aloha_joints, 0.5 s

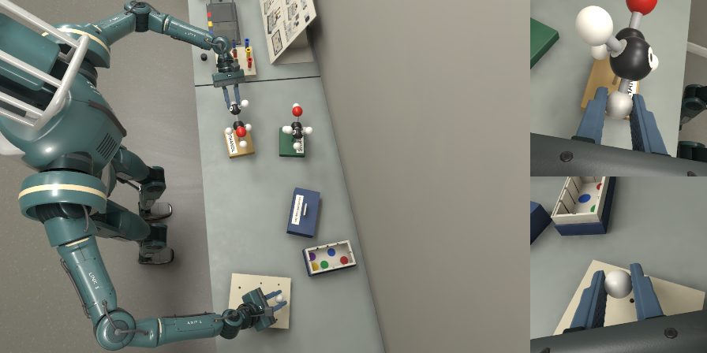R joints 34 67 -57 69 -46 20 -66, 562 -479 77, 77 26 -59, 32 -95 0, 25. L joints 43 55 -53 88 -67 61 -71, 485 203 144, 10 -76 -64, -99 -14 1, 24. Torso joints 468. Base. Camera 430 -539 1292, 11 36 -93, 99 -13 6
[0.747, 0.969, -0.934, 1.542, -1.173, 1.069, -1.239, 0.22, 0.585, 1.165, -0.996, 1.202, -0.810, 0.348, -1.148, 0.23, 0.468, 0.000, 0.000, 0.000]

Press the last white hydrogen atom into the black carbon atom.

[0.745, 0.970, -0.934, 1.543, -1.177, 1.067, -1.247, 0.00, 0.551, 1.280, -0.956, 1.576, -0.811, 0.294, -1.160, 0.22, 0.468, 0.000, 0.000, 0.000]
